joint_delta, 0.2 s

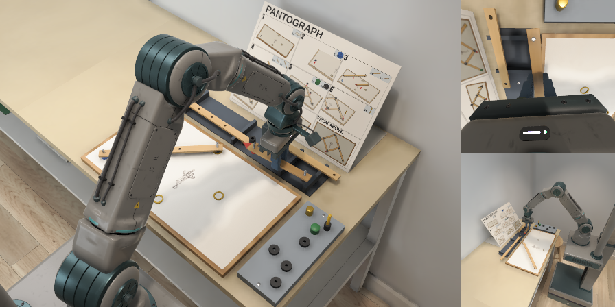R joints -10 38 -13 99 12 44 78, 591 3 879, 0 0 -100, -100 -6 0, 19. Torso joints 497. Camera -96 -452 1853, 49 44 -76, 65 -76 -2

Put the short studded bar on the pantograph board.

R475449520590479457455490
